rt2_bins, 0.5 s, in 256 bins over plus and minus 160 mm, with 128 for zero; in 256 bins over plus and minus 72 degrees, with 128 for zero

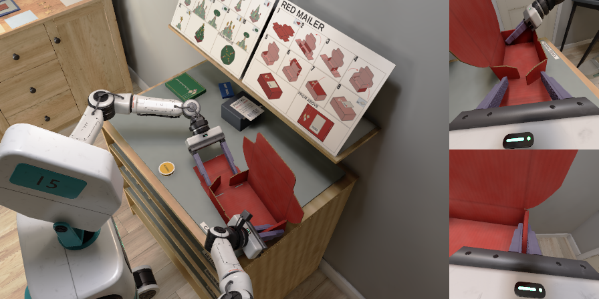R 596 -97 38, 83 5 -55, 5 -100 0, 9. L 525 161 49, 4 -85 -53, -100 -5 0, 90. Base. Camera 188 -565 1190, 27 57 -78, 90 -44 -1

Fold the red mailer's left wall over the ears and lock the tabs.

0 128 128 128 128 128 128 242 131 75 127 128 128 117 75 128 128 128
